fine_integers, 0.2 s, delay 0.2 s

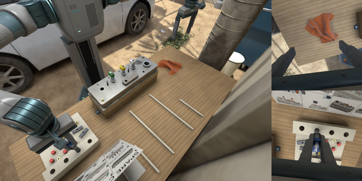R 637 -442 932, 1 0 -100, -1 -100 0, 18. L 544 447 1040, 0 0 -100, -18 -98 0, 128. Base. Camera 918 -356 1482, -43 43 -79, 70 72 1
63677,-44231,93217,31367,-82,197,1817,54405,44677,103998,-31271,2875,-9,12759,0,0,0

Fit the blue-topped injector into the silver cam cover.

63658,-44242,95454,31374,-78,218,41,54422,44673,103994,-31284,2876,-14,12759,-6,7,-2
